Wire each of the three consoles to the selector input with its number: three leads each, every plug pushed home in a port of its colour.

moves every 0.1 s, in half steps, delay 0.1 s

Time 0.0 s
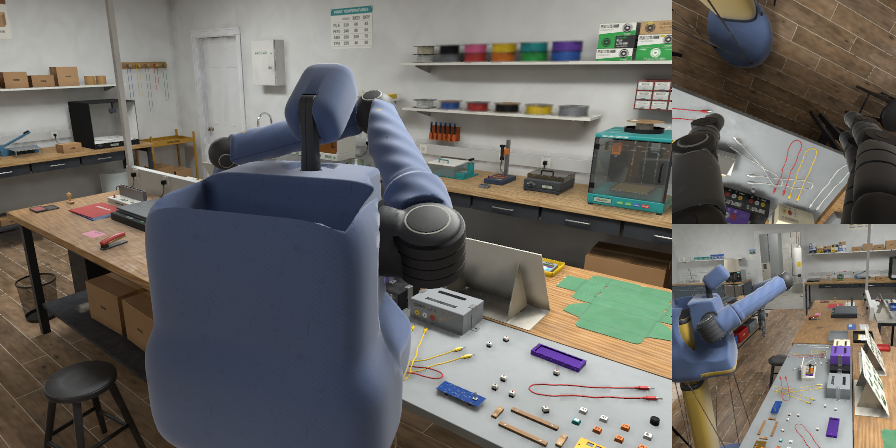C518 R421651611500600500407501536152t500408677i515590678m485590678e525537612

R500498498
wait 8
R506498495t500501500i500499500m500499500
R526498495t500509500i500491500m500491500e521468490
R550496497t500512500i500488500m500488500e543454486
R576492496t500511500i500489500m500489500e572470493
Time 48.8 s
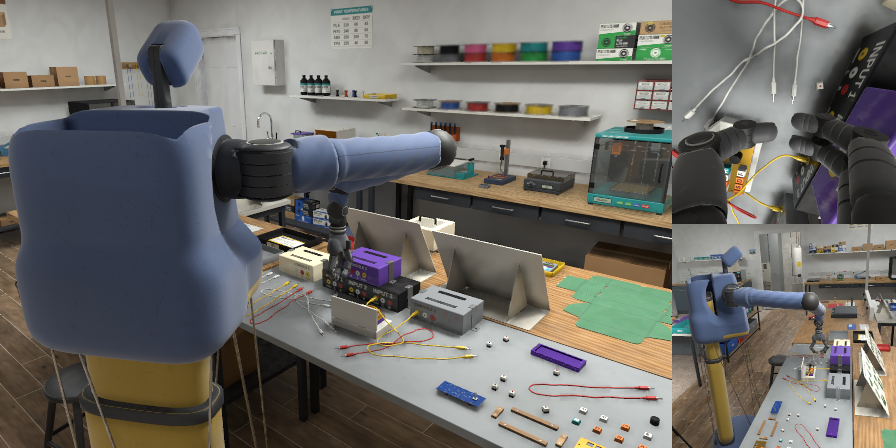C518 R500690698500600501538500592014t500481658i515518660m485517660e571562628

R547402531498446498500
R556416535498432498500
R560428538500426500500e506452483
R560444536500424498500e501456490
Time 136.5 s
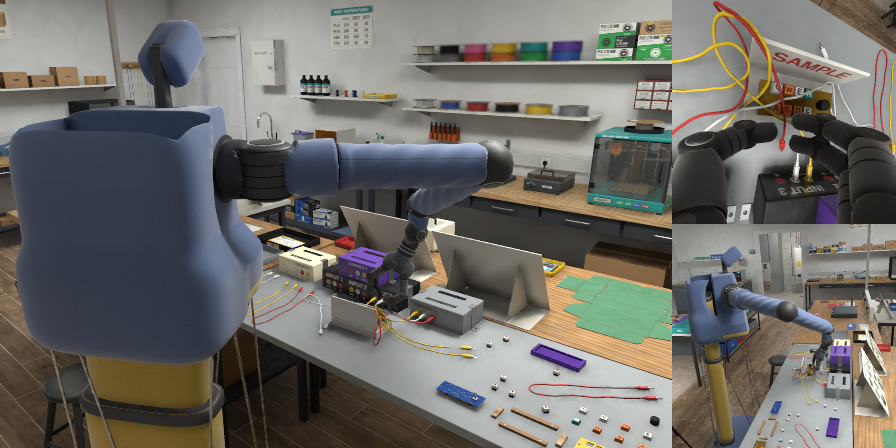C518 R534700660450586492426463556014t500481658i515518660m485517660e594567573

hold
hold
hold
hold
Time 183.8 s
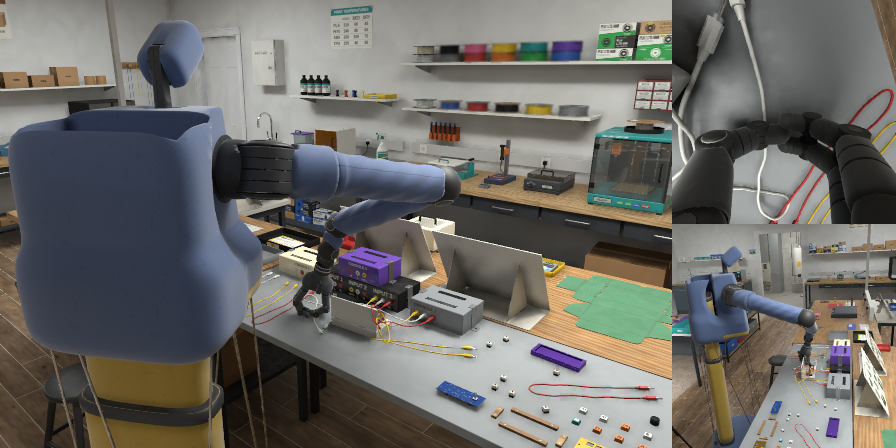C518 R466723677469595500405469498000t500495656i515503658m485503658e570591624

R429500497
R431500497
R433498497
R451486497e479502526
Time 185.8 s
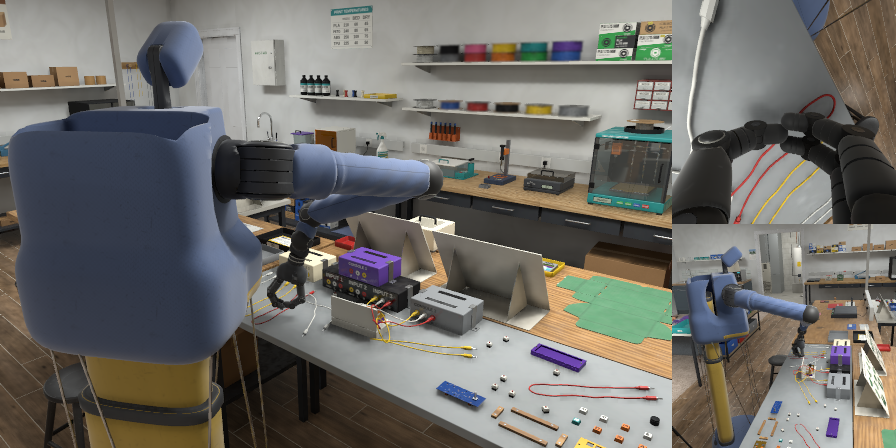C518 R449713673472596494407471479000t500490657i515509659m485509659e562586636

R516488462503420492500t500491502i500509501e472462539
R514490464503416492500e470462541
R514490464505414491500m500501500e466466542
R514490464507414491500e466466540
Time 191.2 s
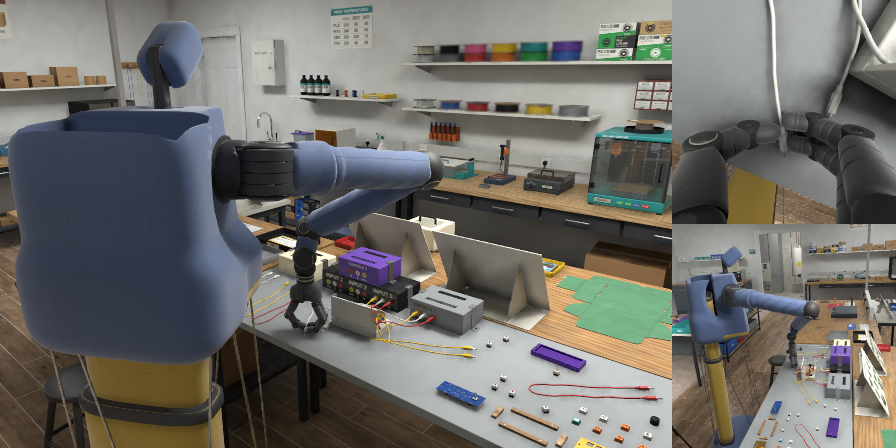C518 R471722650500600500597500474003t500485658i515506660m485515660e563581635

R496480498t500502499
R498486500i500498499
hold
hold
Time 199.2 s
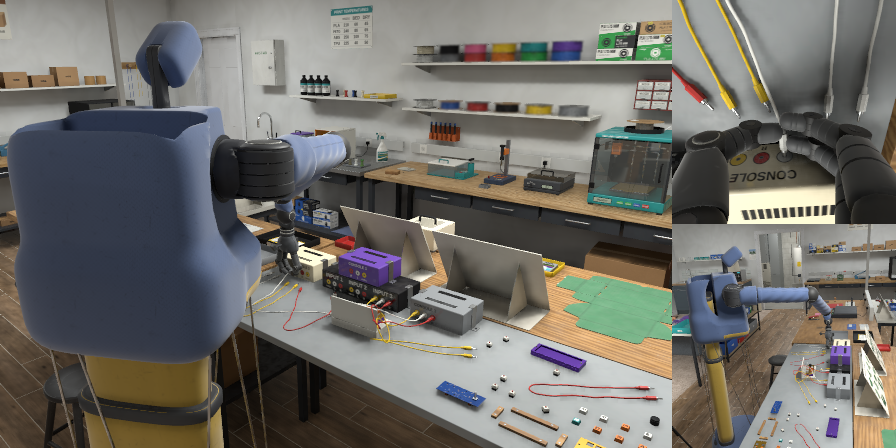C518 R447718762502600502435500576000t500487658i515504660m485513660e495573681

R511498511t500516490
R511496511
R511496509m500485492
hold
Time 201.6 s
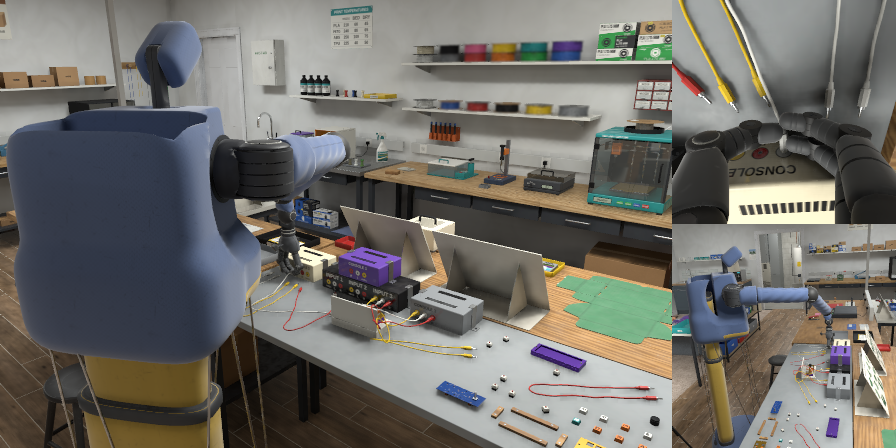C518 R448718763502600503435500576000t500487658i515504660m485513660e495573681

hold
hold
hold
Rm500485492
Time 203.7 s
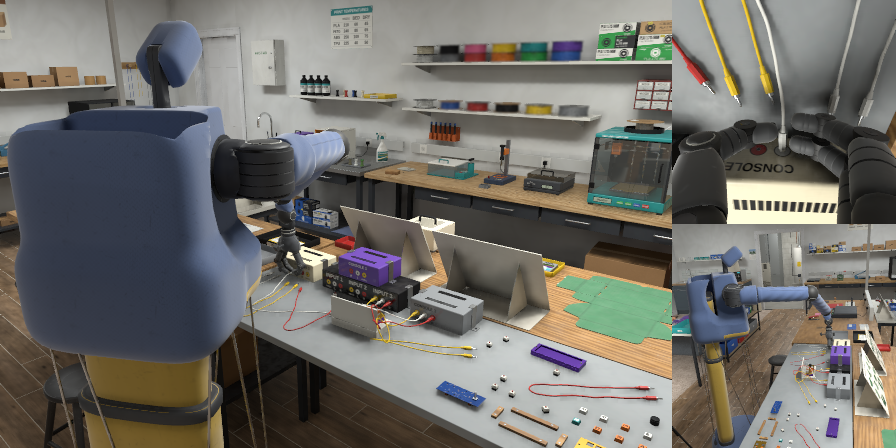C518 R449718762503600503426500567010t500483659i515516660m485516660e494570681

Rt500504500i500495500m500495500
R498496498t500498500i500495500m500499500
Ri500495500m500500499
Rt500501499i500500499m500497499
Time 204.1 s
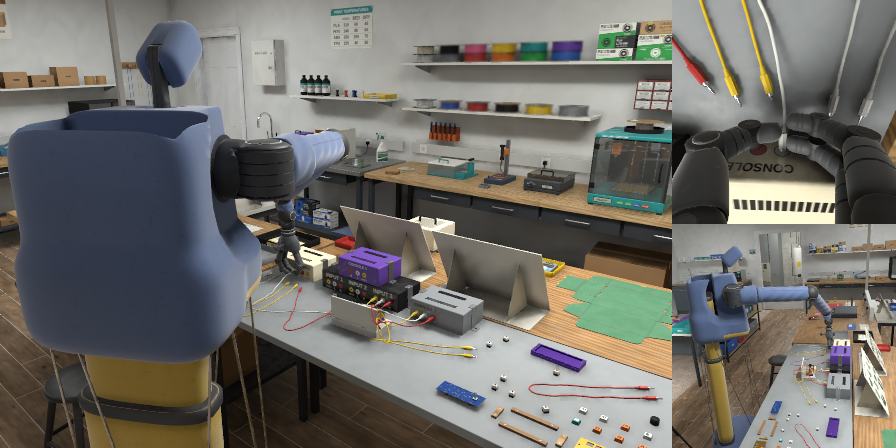C518 R449718762503600503425500567004t500485659i515510660m485513661e494570681

Rt500505498i500500499m500496498
Ri500500499
hold
R498496498
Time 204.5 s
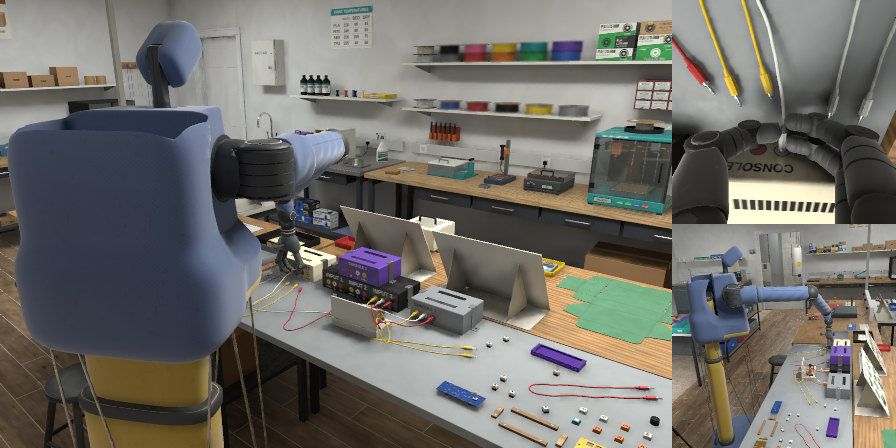C518 R449718762503600503425500567003t500486659i515509659m485513660e494570681

Ri500499499m500496498
Rt500504498i500498499m500495498
hold
Rt500505497i500498499
Rt500506497i500497499m500494498
R500496498e504520496
R500494500t500507496m500493497e506526495
R502496502i500496498m500492496e502524496
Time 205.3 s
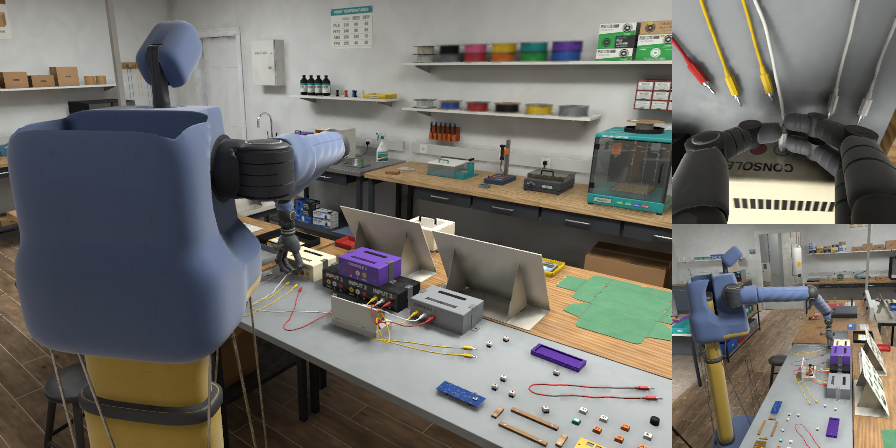C518 R449717762503600503425500567002t500486659i515508659m485513661e495572681

R502498502t500508495
R504498502i500495498
R504496504t500509495m500491496
hold
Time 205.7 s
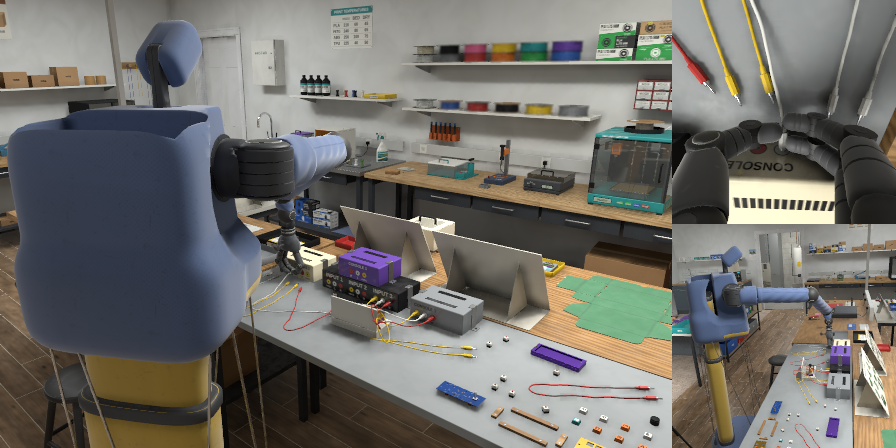C518 R449717763503600503425500567001t500486659i515507659m485513661e496573680

R505496506t500510494i500495497m500490495
hold
R502498502t500511494i500494497m500489495
R500496498
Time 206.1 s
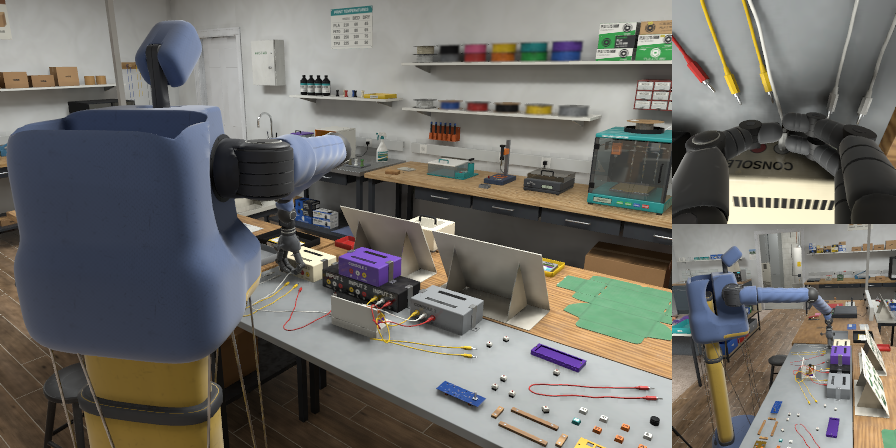C518 R449717763503600503425500567001t500487659i515507659m485512661e495574680

R500496496t500512492i500493496m500488494
R497498494
Rt500513491i500492495m500487493
hold
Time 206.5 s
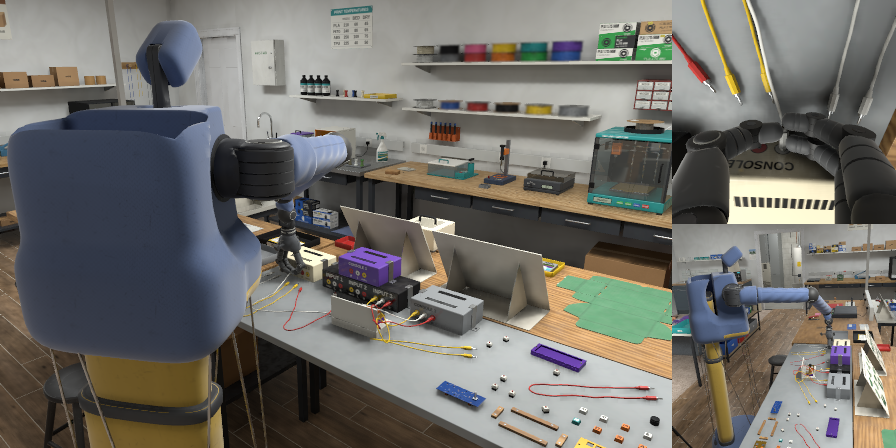C518 R449717763503600503425500567000t500487659i515507659m485513661e496573680

hold
Rt500514491i500492495m500486493
hold
Rt500508494i500498497m500492495
Rt500499498i500506500m500500498
Rt500494500i500511501m500504499
R496496496t500493500i500510501m500505499
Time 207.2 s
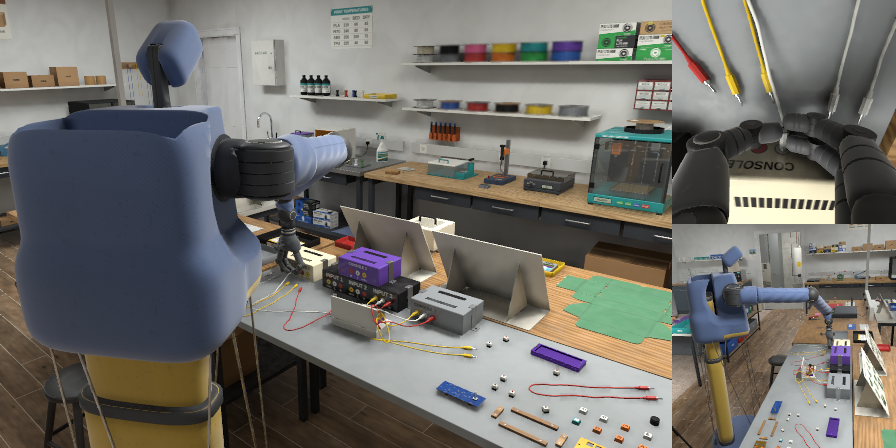C518 R449717762503600503425500567003t500487658i515510659m485514660e496573680

Rm500505500
Rm500502500
hold
R498494496
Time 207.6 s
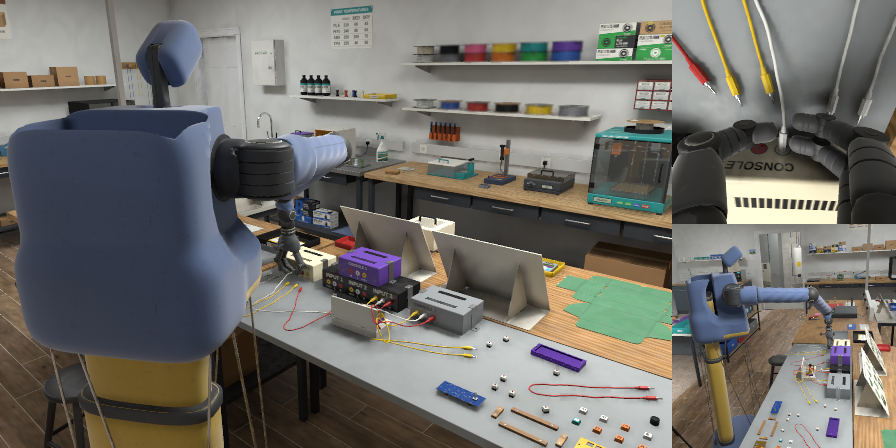C518 R449717762503600503426500567015t500480659i515518660m485518660e496573680

R493478493t500501500i500499500
R484464483500500502500
R469458467498500502500
R459460456496500502500
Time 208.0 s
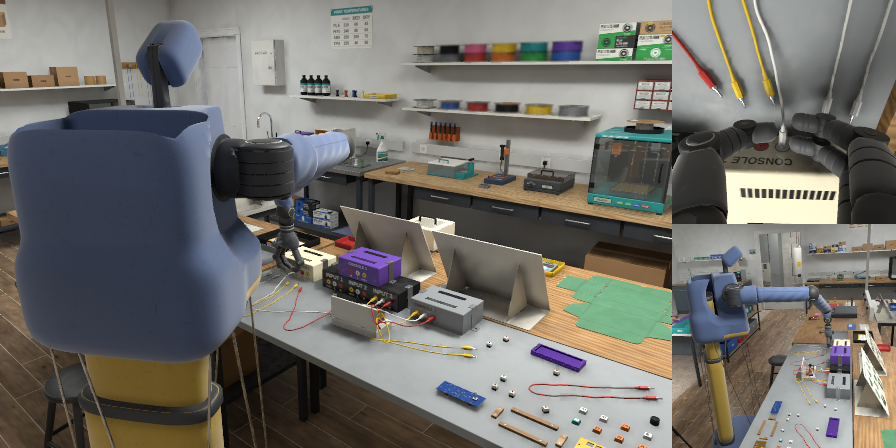C518 R445711759502600503425500567014t500481659i515518660m485518660e499569680

R462464460494500505500
R471474469
R486488481
R495496494498500500500
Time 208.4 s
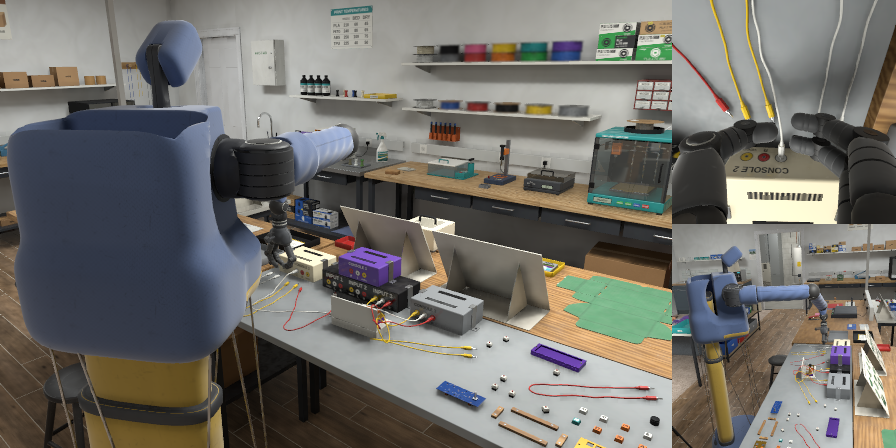C518 R440706752500600501426499567014t500481659i515517660m485518660e502566679

hold
hold
R516490482500492500500e514486497
R538484462500480500500
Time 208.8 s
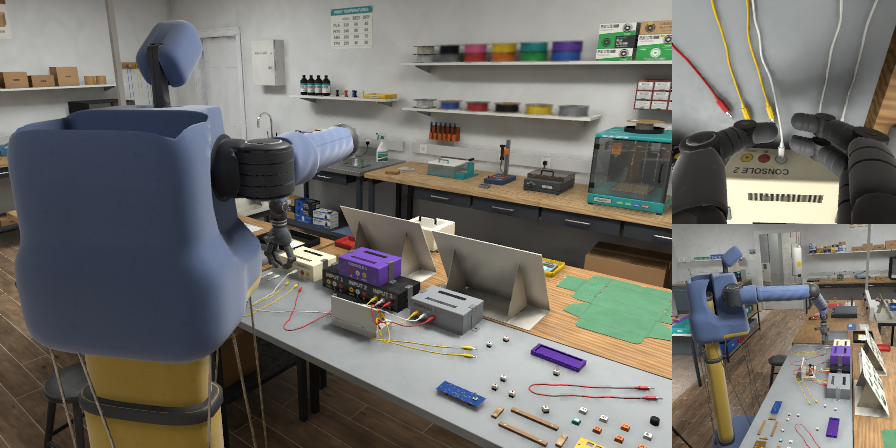C518 R441706751500600500424500565014t500481659i515517660m485518660e503564678

R566488441500464500500
R583500427500450500500
R593506422500442500500e582470460
R590510421498440500500e578474458
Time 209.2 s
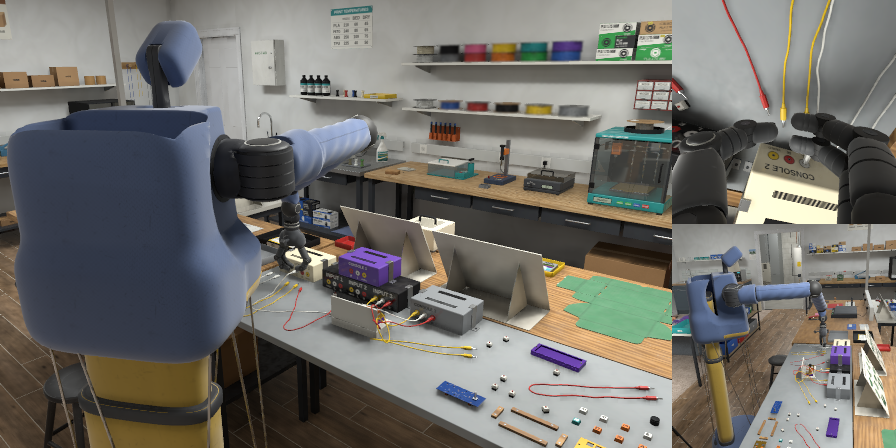C518 R458705736500600501406500535014t500481659i515517660m485518660e521557671

R588512421498442500500e589502449
R585516425498446500500e602536437
R572520436498460498500e579538448
R552518455500474498500e545516467
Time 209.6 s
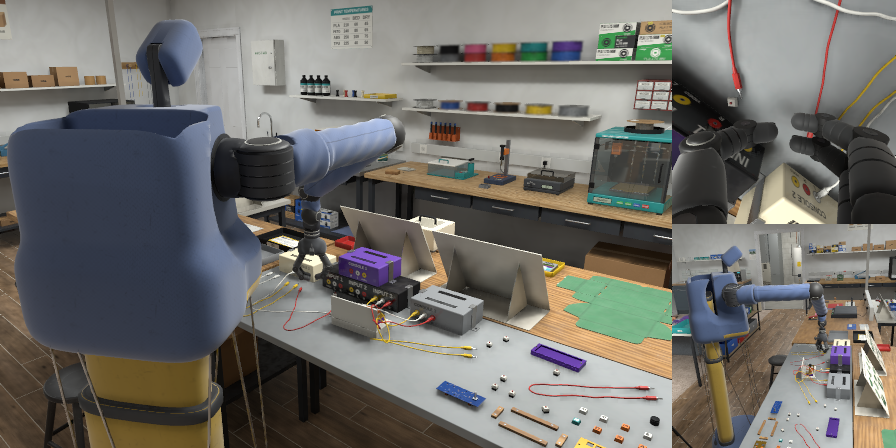C518 R477710720500600500400500496014t500481659i515517660m485518660e541560658

R522506480500488500500
R503500492
hold
hold
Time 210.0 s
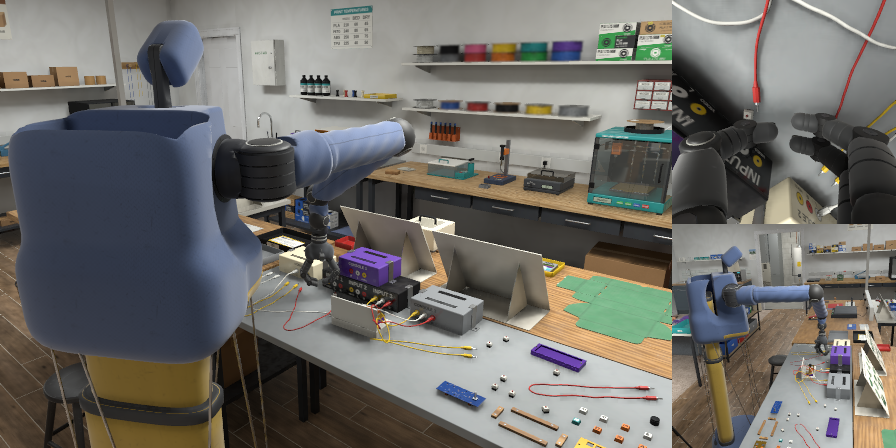C518 R480711718499600500400499491014t500481659i515517660m485518660e543559656

R513508487e519526486
R529522473500498498500
R540532462500496500500
R542532462500496500500e539538466
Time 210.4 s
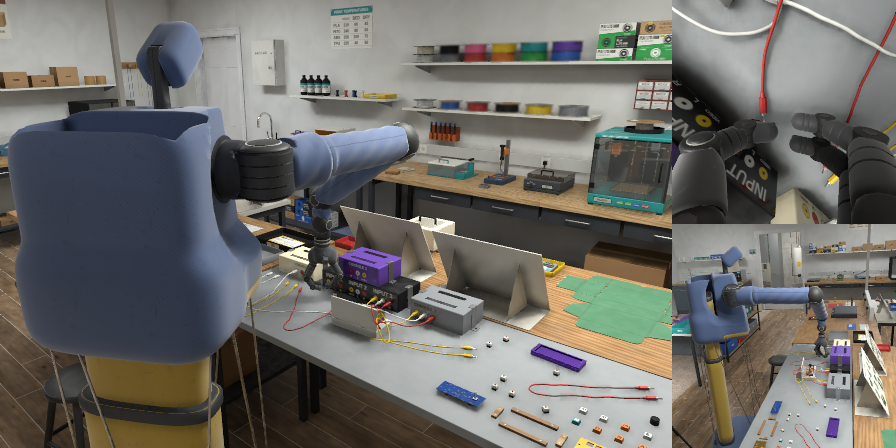C518 R486715713500600500401500489014t500481659i515517660m485518660e549564652

R536536462e540554460
R527536471500498500500e533558465
R515530486e516540480
R503528492
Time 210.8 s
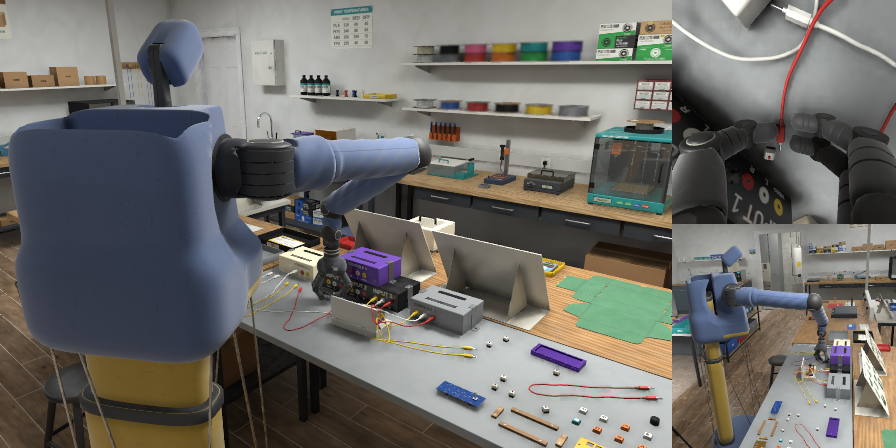C518 R492724707499600500401499487014t500481659i515517660m485518660e555574645

R498510500
Rt500499500
hold
Rt500499501i500501501
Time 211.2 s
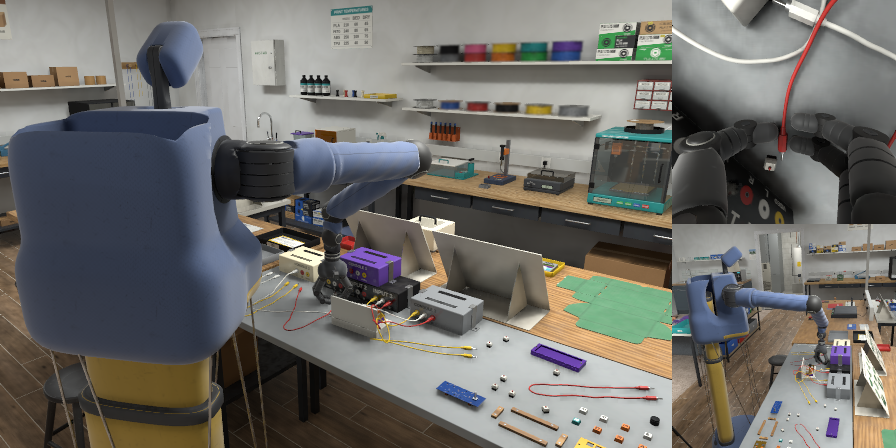C518 R493725707499600500401499487013t500481658i515517659m485518659e555575645

Rm500500501
R498500498
R498500500t500503501i500497501m500497501
Rt500504501i500496501m500495501
Rt500504500i500495500m500495500
Rt500504500i500495500m500495500
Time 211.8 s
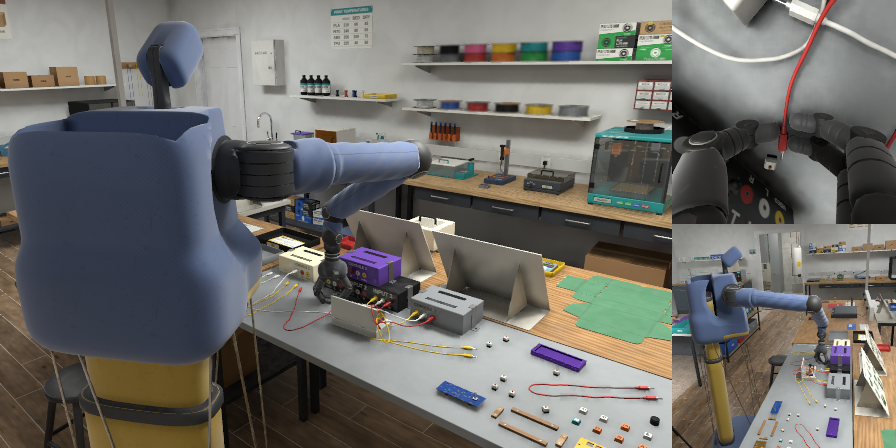C518 R493725708499600500401499487007t500485659i515514660m485514660e555575645

Rt500499500i500495500m500500499
Ri500495500m500501500
Ri500495500
R498500498i500495500
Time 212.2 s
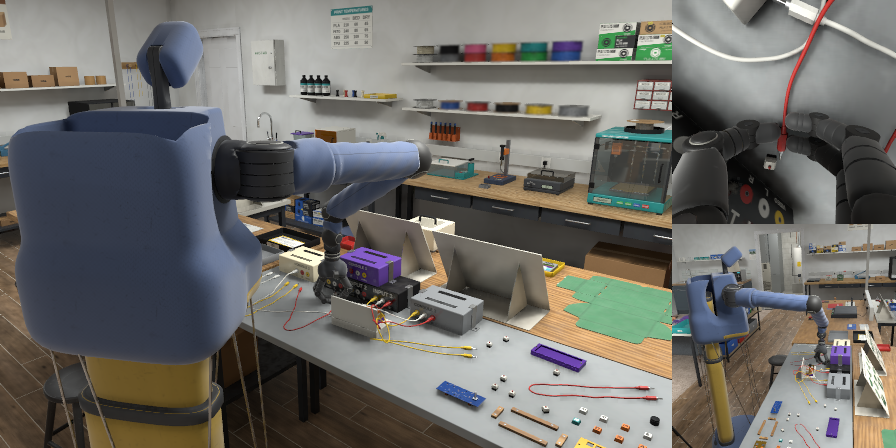C518 R493725708499600500401499487005t500484658i515509660m485514660e555575645

Ri500495500
Ri500495500
Ri500499500
Rt500503499i500500499m500498499
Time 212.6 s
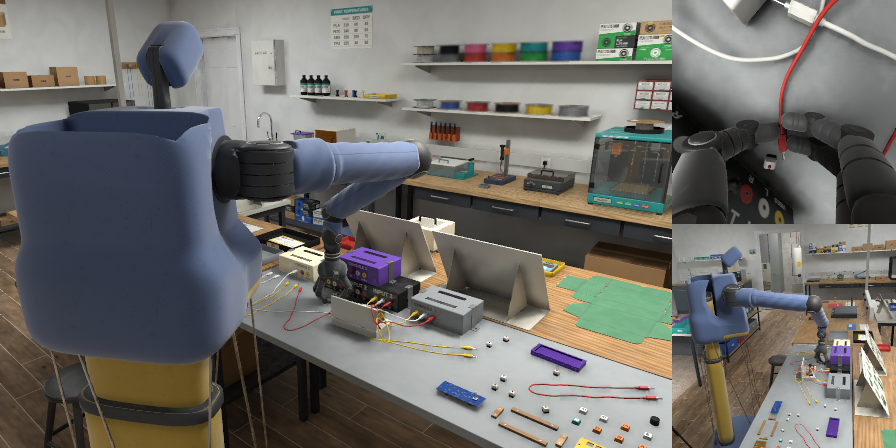C518 R493725708499600500401499487004t500484658i515506660m485514660e555575645

Rt500504499i500499499m500497499
R498494498
R498488496
R496482498
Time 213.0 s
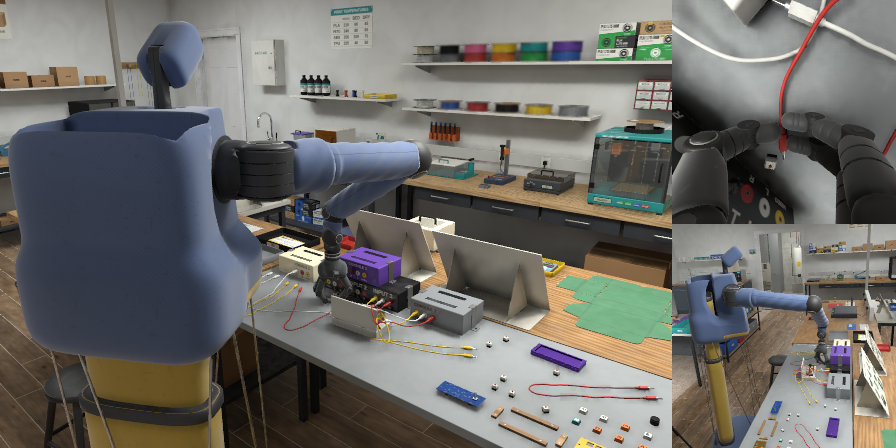C518 R493724708499600500401499487002t500486658i515506660m485514660e555574645

R496478498
R498476498
R498478498
R498486500
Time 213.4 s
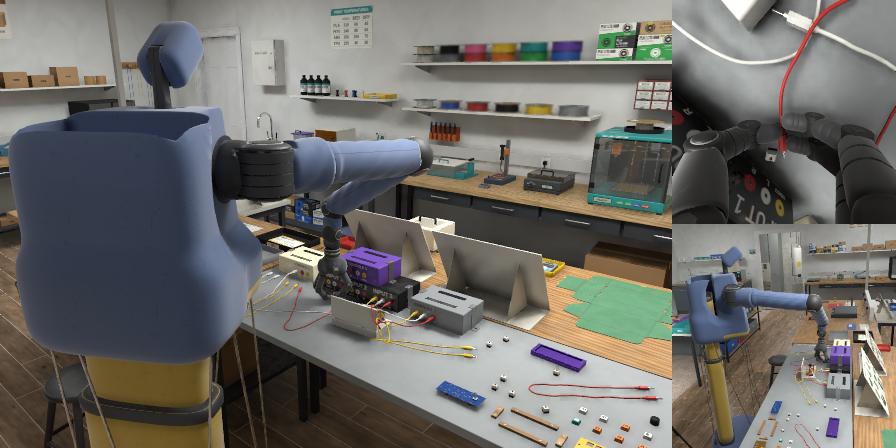C518 R493720707500600500401500488001t500486658i515506660m485514660e556572644

hold
hold
hold
R499470494500502500500
R505444489500510500500e515470486
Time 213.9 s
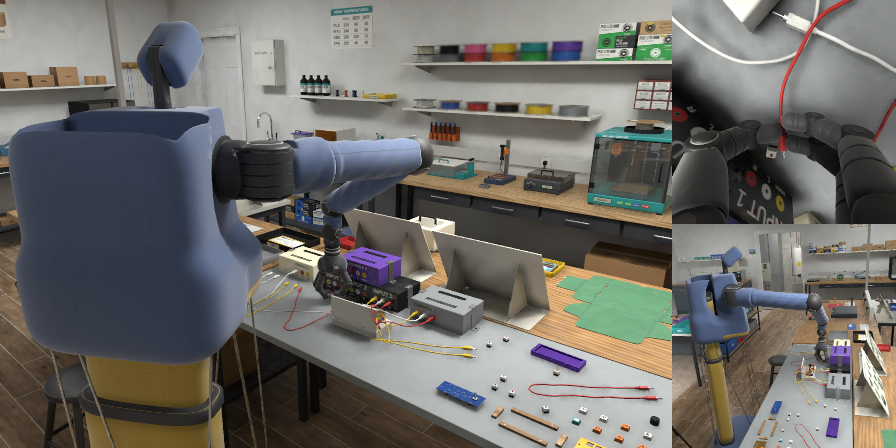C518 R493719707499600500401499488001t500486658i515506660m485514660e557571643

R522432476502536500500
R537436464502562500500
R544460457500578500500e549500443
R546488461500584500500e539512450
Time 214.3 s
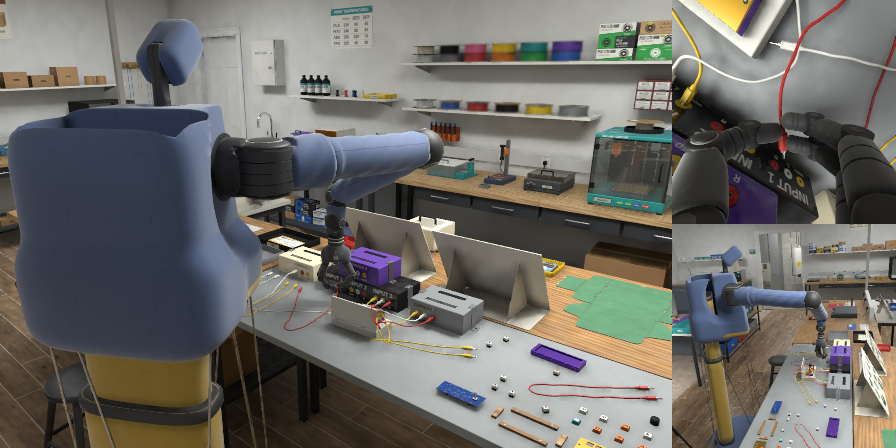C518 R499705702500600502402499521001t500486658i515506660m485514660e567566633

R549524467500582498500e532528457
R552548475500574498500e523538466
R539560486500546500500i500498499
R522550500500518500500t500503499m500497499
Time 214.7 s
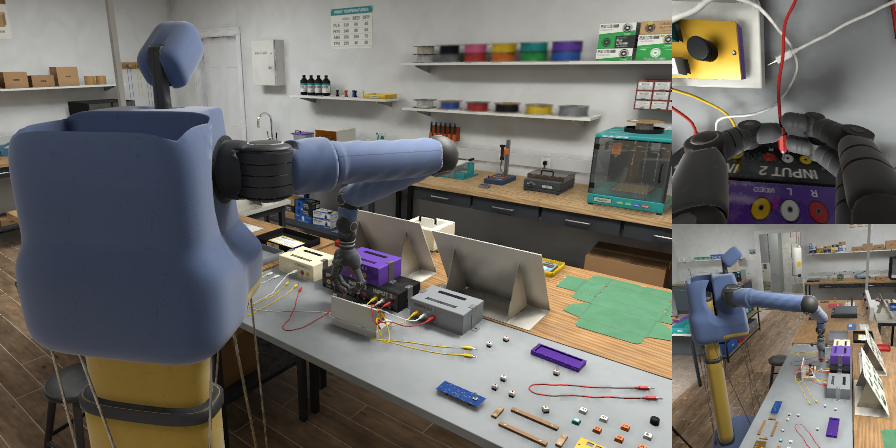C518 R510713696501600501430500571001t500486658i515506660m485513660e572573625

R510528501
hold
R498496498
hold
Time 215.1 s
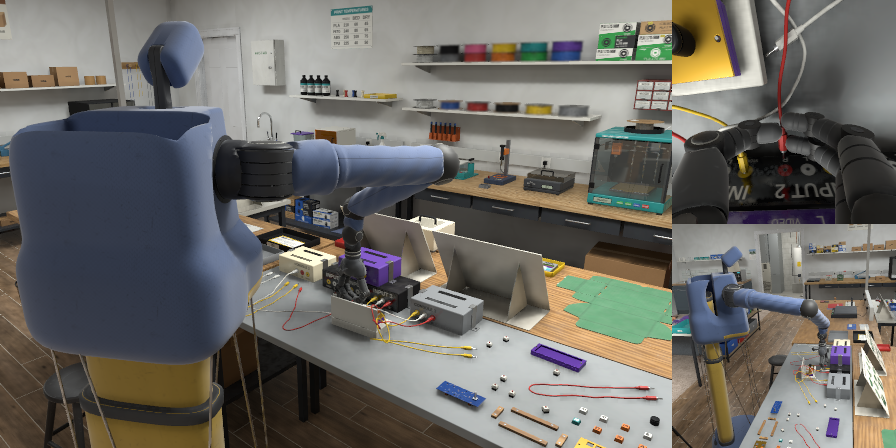C518 R512718696501600501433500574001t500486658i515506660m485513660e572575625

hold
hold
hold
Rt500502499
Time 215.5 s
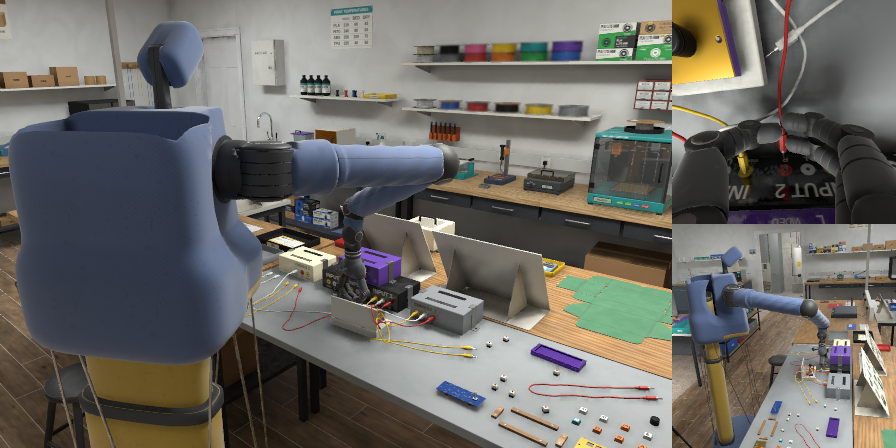C518 R512718696501600501432500574001t500486658i515506660m485513660e572575625

Rm500498499
hold
hold
hold
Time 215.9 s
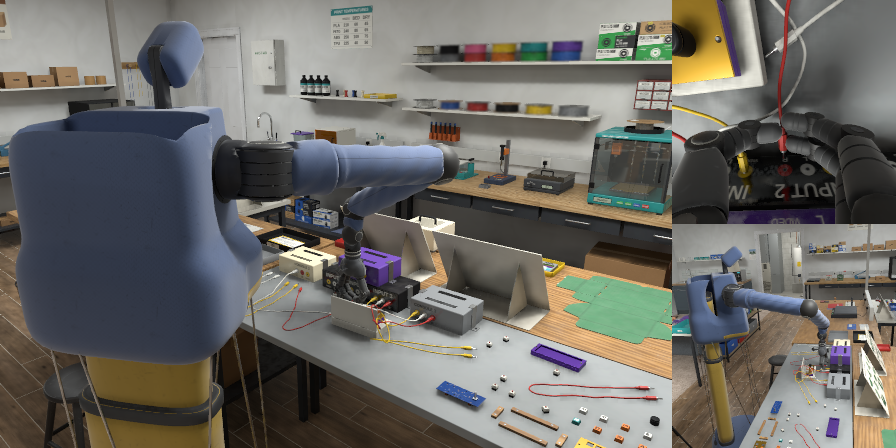C518 R512718696501600501432500574001t500486658i515506660m485513660e572575625

hold
hold
hold
hold
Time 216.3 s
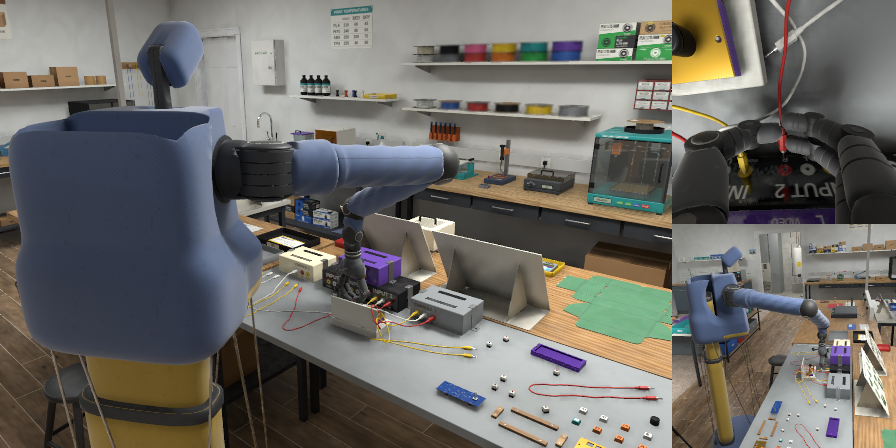C518 R512718696501600501432500574001t500486658i515506660m485513660e572575625

hold
R502496504506500495500
R507496511509498491500
R507496511
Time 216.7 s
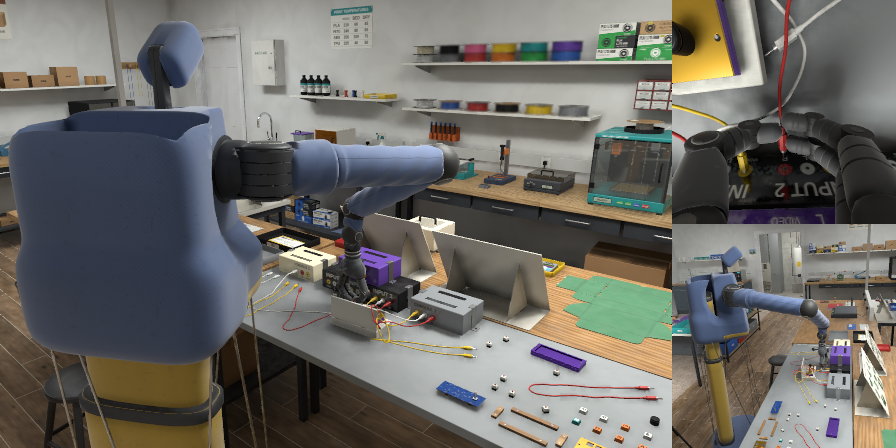C518 R513718697503600504432499574001t500486658i515506660m485513660e572575625

R507498507
R505498506502500498500
R505496506
R503496506
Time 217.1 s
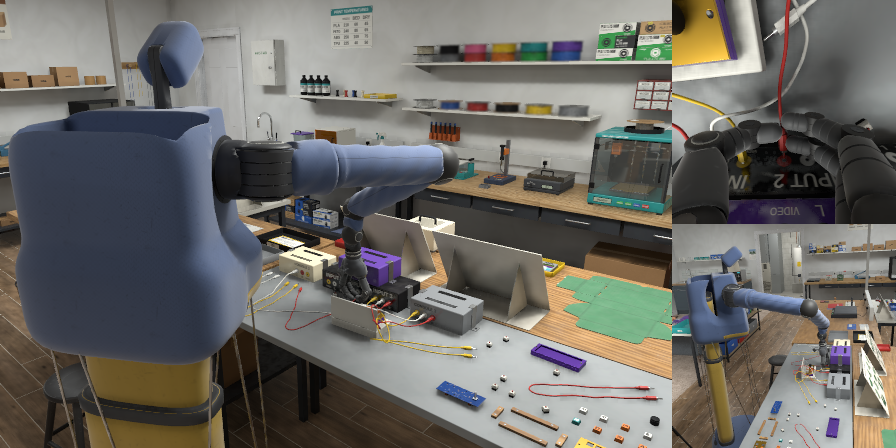C518 R515718699505600506432500573001t500486658i515506660m485513660e571575626

R502496504
hold
hold
hold
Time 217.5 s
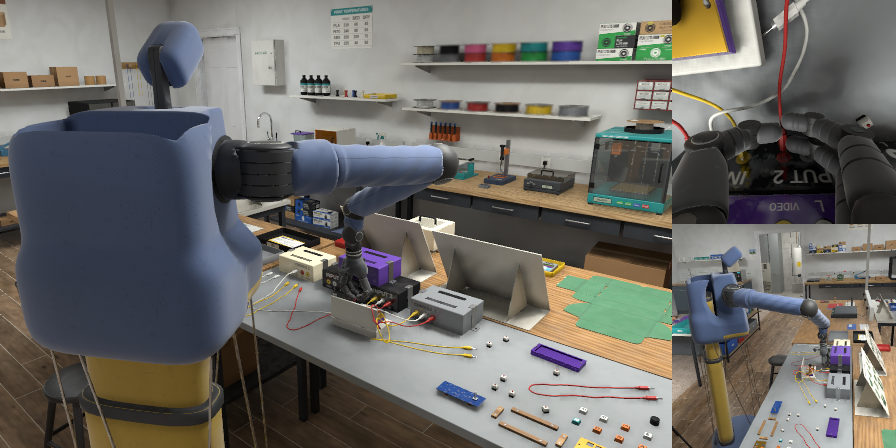C518 R515718700506600506432500573001t500486658i515506660m485513660e571575626

R500496502t500503498i500497499m500497499
R500494502t500507496i500494497m500493497
R502494502t500512492i500490494m500489494
R502496504t500517489i500487492m500486492
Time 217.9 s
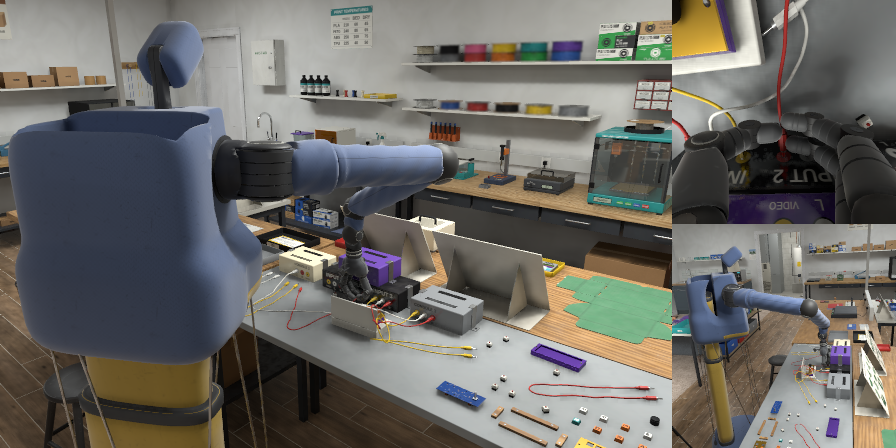C518 R516718700506600506432500573000t500486658i515505659m485513660e571575626

R505496508
R509496509m500485492
R509496509
R509496511
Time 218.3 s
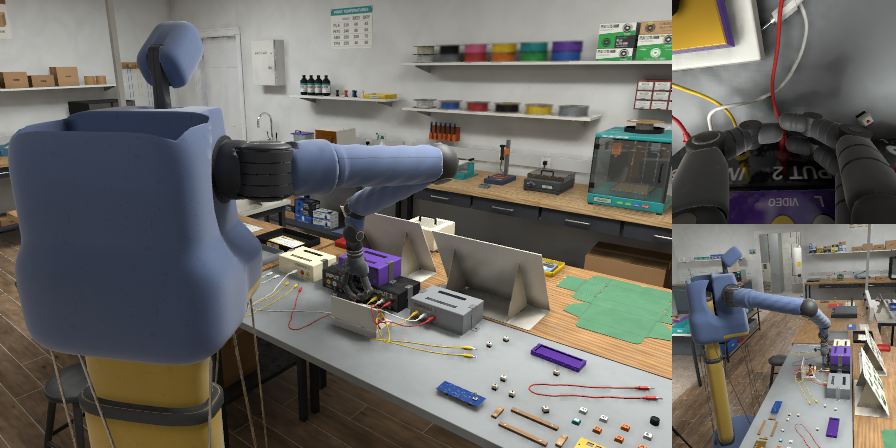C518 R516718701506600506432500573000t500487658i515504659m485513660e571575626

R509496511i500488492
hold
R502496502e498498502
R500496500e498498502
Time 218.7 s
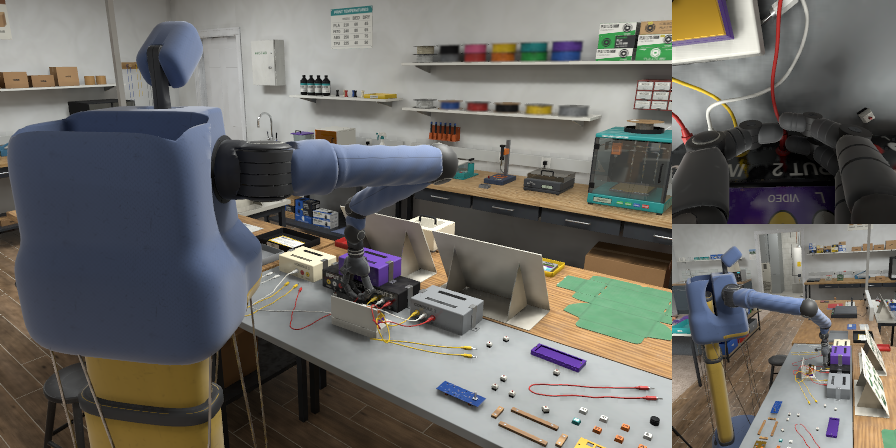C518 R517718702506600506431500573000t500487658i515504659m485513660e571575626

R498496498e500500500
R496496496e500502500
hold
hold
